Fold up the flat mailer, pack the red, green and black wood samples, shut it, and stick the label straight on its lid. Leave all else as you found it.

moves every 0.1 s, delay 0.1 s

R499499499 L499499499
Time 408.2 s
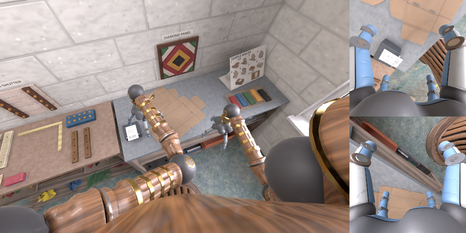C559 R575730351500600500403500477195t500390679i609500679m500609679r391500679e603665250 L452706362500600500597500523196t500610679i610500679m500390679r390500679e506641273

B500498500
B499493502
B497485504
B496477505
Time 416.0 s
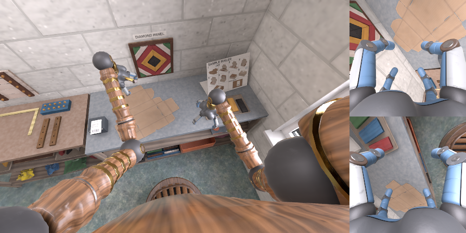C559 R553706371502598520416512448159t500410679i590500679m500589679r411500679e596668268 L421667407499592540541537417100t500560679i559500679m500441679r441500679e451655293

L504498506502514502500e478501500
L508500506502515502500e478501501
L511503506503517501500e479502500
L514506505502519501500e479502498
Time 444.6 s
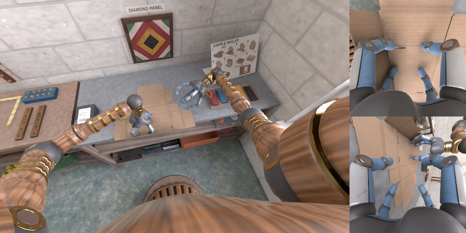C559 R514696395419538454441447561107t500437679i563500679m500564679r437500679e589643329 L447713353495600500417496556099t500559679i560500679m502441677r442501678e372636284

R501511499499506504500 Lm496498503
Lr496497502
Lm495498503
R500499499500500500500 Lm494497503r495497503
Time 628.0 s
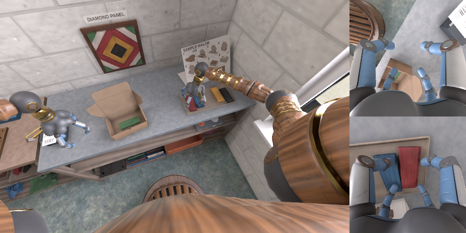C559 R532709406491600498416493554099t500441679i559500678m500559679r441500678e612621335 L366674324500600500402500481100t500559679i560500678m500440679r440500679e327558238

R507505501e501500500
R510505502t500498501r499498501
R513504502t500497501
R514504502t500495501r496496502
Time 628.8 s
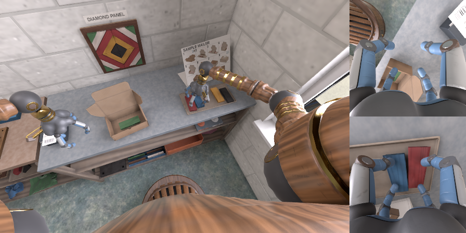C559 R538708407492600498416494554101t500439679i559500678m500560679r441499679e615620334 L366674324500600500402500481100t500559679i560500678m500440679r440500679e327558239

R485495496502500494500t500501500r499500500
R482497495501500495500t500503499r502502499
R484499495r503502499e486497511
R491499497
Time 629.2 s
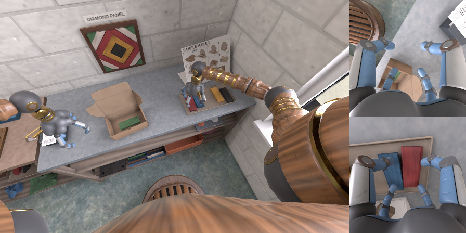C559 R532707406500600500416500554100t500439679i559500678m500560679r439499679e611618338 L366674324500600500402500481100t500559679i560500678m500440679r440500679e328558238

R498499499
hold
hold
hold
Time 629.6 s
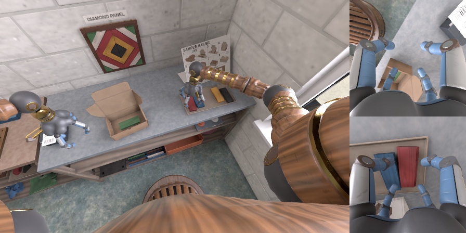C559 R530707406500600500416500554100t500440679i559500678m500560679r440500679e609617340 L366674324500600500402500481100t500559679i560500678m500440679r440500679e327558238

R504503500500500504500
R507507500499500508500
R507507500498500508500
R504506500499500506500
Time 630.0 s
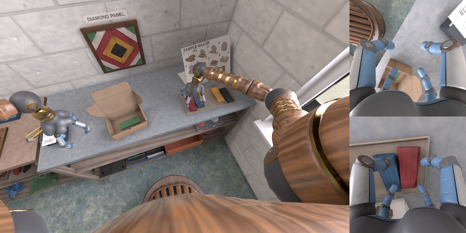C559 R531709406493600499416495554099t500440679i559500678m500560679r440500678e612619337 L366674324500600500402500481100t500559679i560500678m500440679r440500679e328558238

hold
R501507499499499502500
Rt500498501r499498501
hold
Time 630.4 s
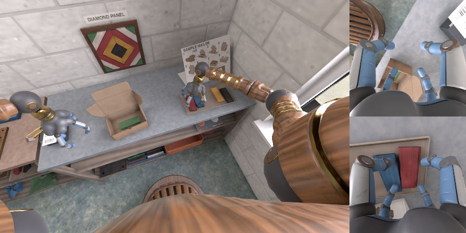C559 R532709407490600498416493554099t500441678i559500678m500560679r441501678e612620337 L366675325500600500402500481100t500559679i560500678m500440679r440500679e328558239

R500507498500500502500
Rr498498502
R501506498t500498501r497498502
R503504499
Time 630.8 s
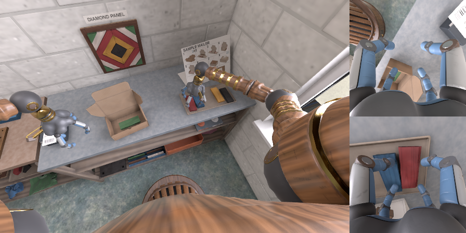C559 R532709407491600498416493554099t500441678i559500678m500560679r442501678e612620337 L366674325500600500402500481100t500559679i560500678m500440679r440500679e328558239

R507502500t500497501r496498502
R510502500
R512502501t500497501
R513503501r494497501
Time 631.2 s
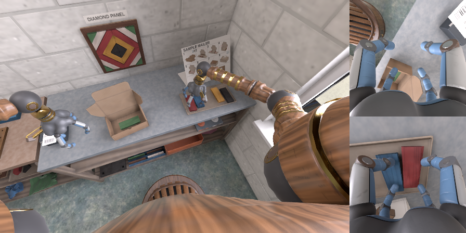C559 R534708407490599498416492553099t500441679i559500678m500560679r442501679e614620335 L366674324500600500402500481100t500559679i560500678m500440679r440500679e328558239

R512503501
R508503500t500497501r494497501
Rr494497501
hold
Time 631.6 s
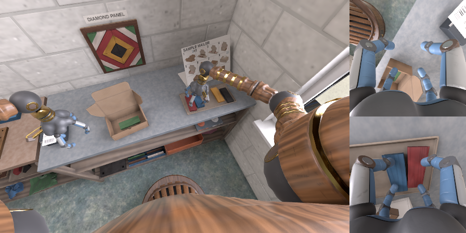C559 R538708408490599498416492554099t500440679i559500678m500560679r441500679e616620334 L366674324500600500402500481100t500559679i560500678m500440679r440500679e328558239

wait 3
Rr496499501
Rt500498500
Rr497499501
hold
Rr497500500
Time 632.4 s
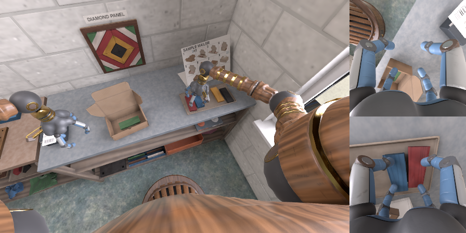C559 R538708408490599498416492554101t500439679i559500678m500560679r439499679e616620334 L366674324500600500402500481100t500559679i560500678m500440679r440500679e328558239

Rt500499500
R501500497
R500493495498500501500t500499500r498500501
R497488486496500502500r499500501e502496501
R494488471493500502500t500501500r502501500e504497498
R492492461490500501500r503501499e503502496
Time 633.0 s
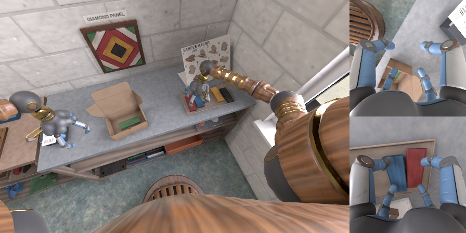C559 R537706404489599495416493554101t500438679i559500678m500560679r437499680e617619333 L366674324500600500402500481100t500559679i560500678m500440679r440500679e327558238

R491494459490500501500e500505496
R492498464491500501500t500501500e500506496
R496503472494499501500r501500500
R499507482497499500500
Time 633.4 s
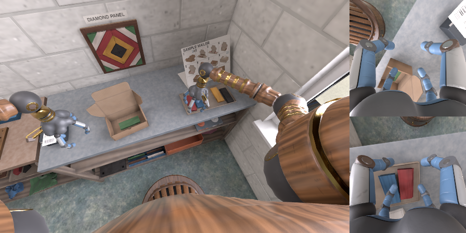C559 R533703388487598482416499555100t500439679i560500678m500560679r439500679e619621330 L366674324500600500402500481100t500559679i560500678m500440679r440500679e327558239

R500508492
R502507498
R504503500
R505502500
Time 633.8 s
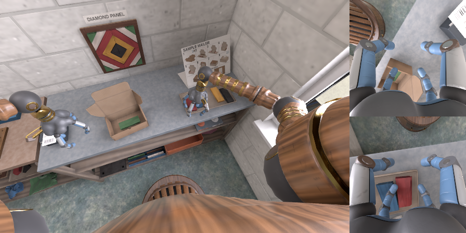C559 R533706383487597480416500554100t500440679i560500678m500560679r441500678e619623328 L366674324500600500402500481100t500559679i560500678m500440679r440500679e327558239

R505503501r498499501
R506503502
R505504504r495498502
R504505508r493497502
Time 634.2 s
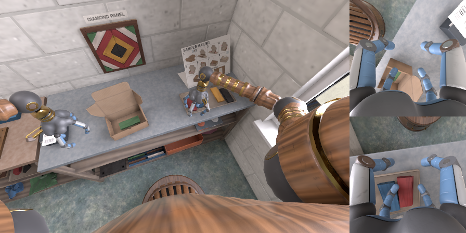C559 R534707384487597480416500554100t500440679i560500678m500560679r445502678e620623328 L366674324500600500402500481100t500559679i560500678m500440679r440500679e328558239

R501505513r490497502
R499504519r486498503
R498503524r483501503
R498502527r481502504e482493518
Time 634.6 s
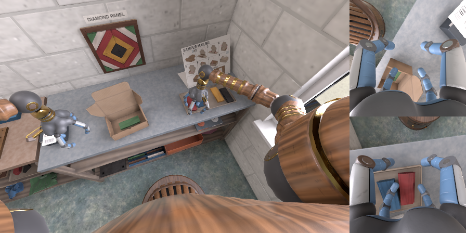C559 R534708390488597480416500554100t500440679i560500678m500560679r449497677e617622332 L366674325500600500402500481100t500559679i560500678m500440679r440500679e327558239

R498502528r481503503e481492519
R498502524501500500500r482503503
R496498513503500499500r494502500
R495496506507499497500r502501500
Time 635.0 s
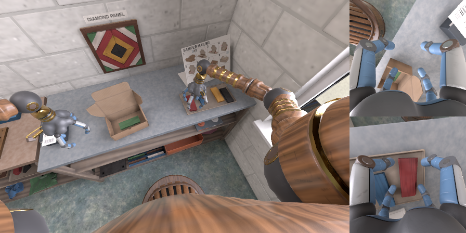C559 R533709401488597480416501554100t500440679i560500678m500560679r432500680e610620338 L366675324500600500402500481100t500559679i560500678m500440679r440500679e328558238

R495496505511499494500r508500499
R495497505512499493500r509500499
R495499504511500494500
R497500502508500496500r504500499
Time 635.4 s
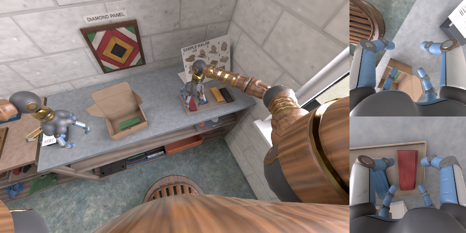C559 R531708404495599491415500553100t500440679i560500678m500560679r435500680e609618339 L366674324500600500402500481100t500559679i560500678m500440679r440500679e327558238

hold
R502499500501500499500
hold
hold
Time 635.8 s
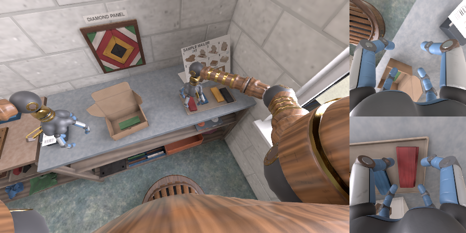C559 R530708405500600500415500553100t500440679i560500678m500560679r440500679e609618340 L366675324500600500402500481100t500559679i560500678m500440679r440500679e328558238

R502503498
R503506498
R503507499
R502507499
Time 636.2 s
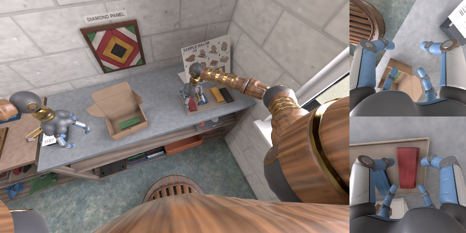C559 R531709405500600500415500553100t500440679i560500678m500560679r440500679e609618339 L366674324500600500402500481100t500559679i560500678m500440679r440500679e328558238

R501506499
R500505499
R500504499e497499503
R501503499
